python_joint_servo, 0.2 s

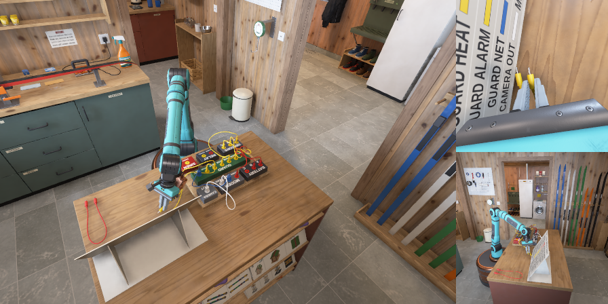R joints 10 6 102 -15 57 -137, 750 -167 36, 24 -26 -93, -72 -69 0, 12. Base. Camera 1442 -65 979, -71 20 -67, 23 97 4
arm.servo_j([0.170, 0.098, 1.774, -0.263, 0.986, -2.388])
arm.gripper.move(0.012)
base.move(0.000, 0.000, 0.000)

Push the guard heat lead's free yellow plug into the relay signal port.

arm.servo_j([0.170, 0.090, 1.741, -0.257, 1.025, -2.400])
arm.gripper.move(0.000)
